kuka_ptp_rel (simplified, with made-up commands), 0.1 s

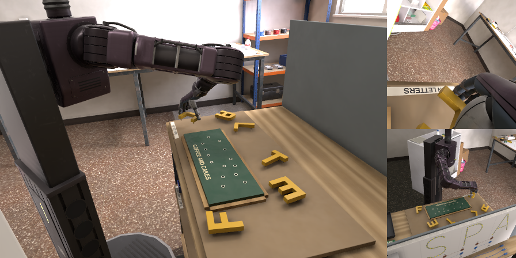R joints 72 53 -97 104 106 -48 -58, 413 -113 928, 1 0 -100, -11 99 0, 76, tips 13 -7 104, 17 82 105, 3 82 105, -11 82 102, -23 76 91. Torso joints 748. Base. Camera -273 -765 1341, 66 61 -45, 65 -75 -7

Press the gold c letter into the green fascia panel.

PTP_REL {A1 0.84, A2 1.43, A3 -0.44, A4 -1.70, A5 3.20, A6 -5.64, A7 -9.66}
GRIP(61.5)
